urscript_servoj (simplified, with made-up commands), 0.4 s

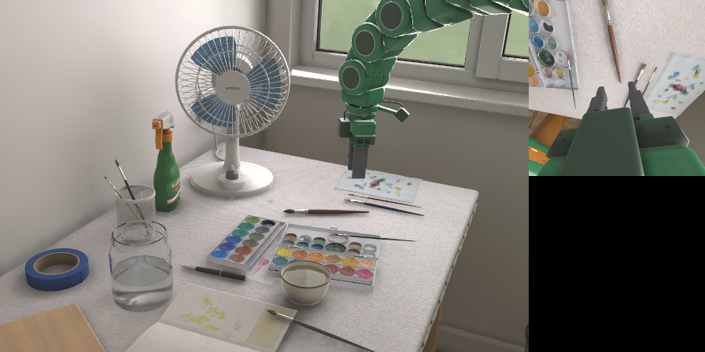R joints -36 17 13 16 -18 22 -50, 717 251 864, -1 0 -100, 96 -29 -1, 41. Camera -421 888 1381, 87 -32 -39, -33 -94 3
servoj([-0.6367, 0.2939, 0.2298, 0.2738, -0.3170, 0.3804, -0.8684])
rq_move(145)

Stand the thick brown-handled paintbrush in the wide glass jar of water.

servoj([-0.6348, 0.2959, 0.2303, 0.2756, -0.3168, 0.3749, -0.8719])
rq_move(196)
